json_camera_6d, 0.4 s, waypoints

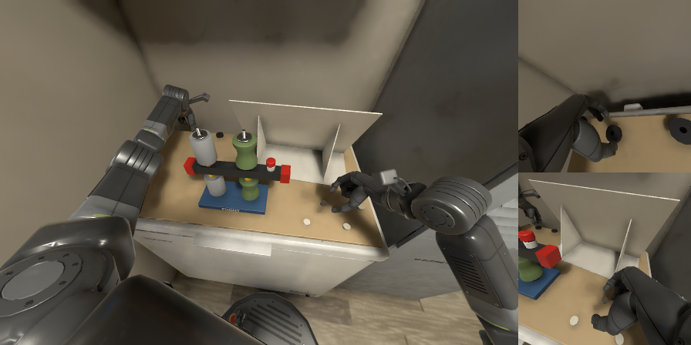R 206 72 472, -48 54 70, 15 -73 67, 32, tips 16 15 124, 15 79 125, 6 43 74, -10 40 66, -22 39 59. L -312 -209 823, 2 68 73, 37 68 -64, 47, tips 15 -16 124, 24 -78 126, 6 -77 126, -10 -40 66, -22 -39 59. Base. Head 23 44. Camera 1358, -2 -68 -73
{"right": {"position": [0.206, 0.072, 0.472], "rotation": [-0.867, -0.420, -0.268, 0.148, -0.731, 0.666], "gripper": 0.032, "thumb": [0.016, 0.015, 0.124], "index": [0.015, 0.079, 0.125], "middle": [0.006, 0.043, 0.074], "ring": [-0.010, 0.040, 0.066], "little": [-0.022, 0.039, 0.059]}, "left": {"position": [-0.312, -0.209, 0.823], "rotation": [0.929, -0.285, 0.234, 0.368, 0.677, -0.637], "gripper": 0.047, "thumb": [0.015, -0.016, 0.124], "index": [0.024, -0.078, 0.126], "middle": [0.006, -0.077, 0.126], "ring": [-0.010, -0.040, 0.066], "little": [-0.022, -0.039, 0.059]}, "base": [0.000, 0.000, 0.000], "head": [0.409, 0.769]}

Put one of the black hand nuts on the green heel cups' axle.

{"right": {"position": [0.206, 0.072, 0.472], "rotation": [-0.868, -0.419, -0.268, 0.149, -0.732, 0.665], "gripper": 0.032, "thumb": [0.016, 0.015, 0.125], "index": [0.015, 0.079, 0.125], "middle": [0.006, 0.043, 0.074], "ring": [-0.010, 0.040, 0.066], "little": [-0.022, 0.039, 0.060]}, "left": {"position": [-0.311, -0.190, 0.837], "rotation": [0.929, -0.286, 0.234, 0.369, 0.678, -0.635], "gripper": 0.046, "thumb": [0.015, -0.016, 0.124], "index": [0.024, -0.078, 0.126], "middle": [0.006, -0.077, 0.126], "ring": [-0.010, -0.040, 0.066], "little": [-0.021, -0.038, 0.059]}, "base": [0.000, 0.000, 0.000], "head": [0.409, 0.768]}
